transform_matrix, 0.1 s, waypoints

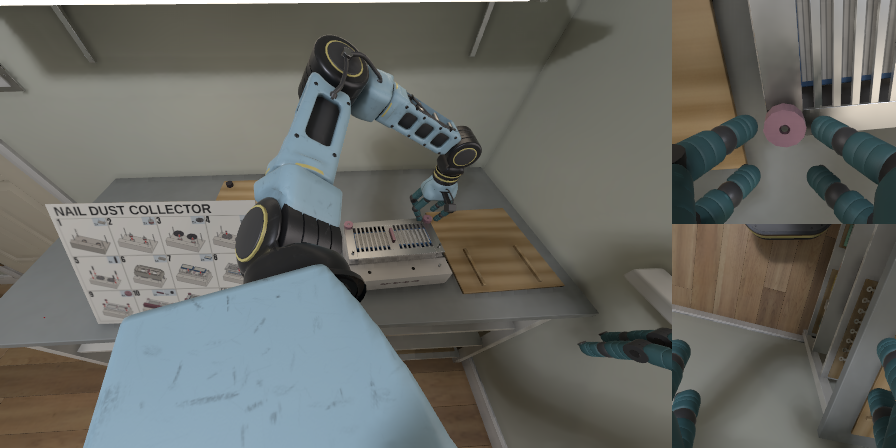R 411 -22 275, 0 0 -100, 0 100 0, 112, tips 19 -66 131, 19 66 131, -19 66 131, -19 -66 131. L 471 433 102, 3 8 -100, -95 33 0, 32, tips 18 24 131, 19 -24 131, -19 -24 131, -19 24 131. Base. Head 72 49. Camera 78 76 577, 20 63 -75, 95 -30 0
right matrix: -1.000 0.000 -0.002 0.411 0.000 1.000 -0.001 -0.022 0.002 -0.001 -1.000 0.275; gripper: 0.112; thumb: 0.019 -0.066 0.131; index: 0.019 0.066 0.131; middle: -0.019 0.066 0.131; ring: -0.019 -0.066 0.131
left matrix: -0.324 -0.946 0.028 0.471 -0.942 0.325 0.078 0.433 -0.083 -0.001 -0.997 0.102; gripper: 0.032; thumb: 0.018 0.024 0.131; index: 0.019 -0.024 0.131; middle: -0.019 -0.024 0.131; ring: -0.019 0.024 0.131
base: 0.000 0.000 0.000
head: 1.262 0.851

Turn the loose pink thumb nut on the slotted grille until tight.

right matrix: -1.000 0.000 -0.001 0.411 0.000 1.000 0.000 -0.022 0.001 0.000 -1.000 0.274
left matrix: 0.114 -0.993 -0.009 0.462 -0.990 -0.114 0.081 0.434 -0.082 0.000 -0.997 0.102; ring: -0.019 0.023 0.131
